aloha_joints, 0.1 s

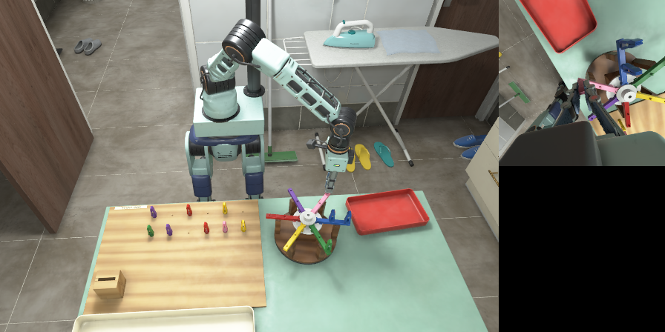R joints -18 39 39 98 -30 53 -11, 387 365 162, 1 0 -100, 98 -17 1, 11. Torso joints 452. Base. Camera 1163 82 1131, -67 1 -74, 4 100 -2
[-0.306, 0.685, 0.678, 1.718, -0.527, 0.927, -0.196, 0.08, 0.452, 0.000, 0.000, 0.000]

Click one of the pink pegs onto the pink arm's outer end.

[-0.307, 0.687, 0.676, 1.728, -0.533, 0.916, -0.197, 0.19, 0.452, 0.000, 0.000, 0.000]
